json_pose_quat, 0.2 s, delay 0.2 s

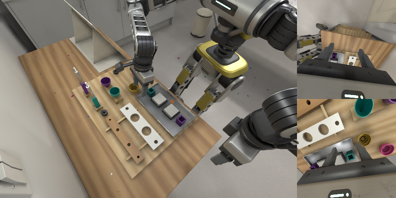R 469 25 905, 11 1 -99, 5 -100 -1, 60. L 386 392 1010, 0 -1 -100, 98 18 0, 76. Base. Camera 627 380 1398, -28 -49 -83, -89 46 3
{"right": {"position": [0.469, 0.025, 0.905], "rotation": [0.005, -0.998, -0.027, -0.057], "gripper": 0.060}, "left": {"position": [0.386, 0.392, 1.010], "rotation": [0.002, 0.642, 0.767, -0.002], "gripper": 0.076}, "base": [0.000, 0.000, 0.000]}

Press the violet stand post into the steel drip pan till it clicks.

{"right": {"position": [0.547, -0.032, 0.922], "rotation": [-0.010, -0.989, 0.075, -0.130], "gripper": 0.045}, "left": {"position": [0.386, 0.393, 1.010]}}
